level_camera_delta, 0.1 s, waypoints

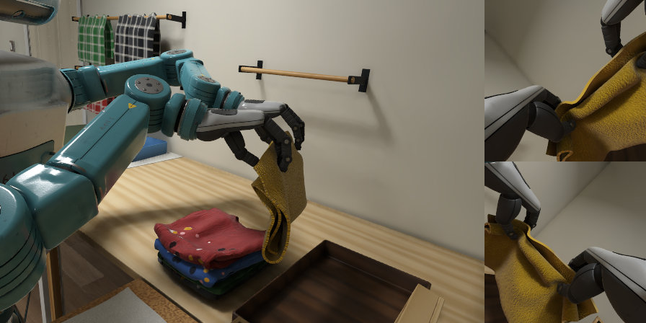R 63 161 525, 62 79 0, 79 -62 0, 5, tips 14 42 122, 21 61 125, 4 62 126. L 113 162 677, 60 79 -14, -77 61 17, 5, tips 21 -42 122, 21 -63 125, 4 -61 124. Base. Camera 462, 2 28 96, 100 -8 0

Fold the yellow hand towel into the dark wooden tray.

R499501500500500500495t503512496i499487495m500492497 L500500501500500500495t497489495i500511497m500504498 B500500445
